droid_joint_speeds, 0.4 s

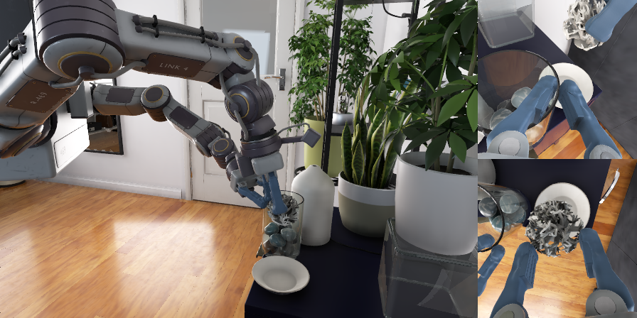R joints 130 41 47 87 66 -19 137, 478 -319 814, 27 -3 -96, -9 -100 0, 42. L joints 95 -19 42 48 -17 -7 -62, 493 -230 773, 31 -88 -36, -95 -29 -11, 2. Torso joints 274. Base. Camera 301 -777 1023, 23 94 -27, 97 -23 1

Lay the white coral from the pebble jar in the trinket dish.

[-0.35, 0.20, -0.09, 0.28, -0.48, 0.62, 0.09, 0.55, 0.00, 0.00, 0.00, 0.00, 0.00, 0.00, 0.00, 0.99, 0.000, 0.000, 0.000, 0.000]
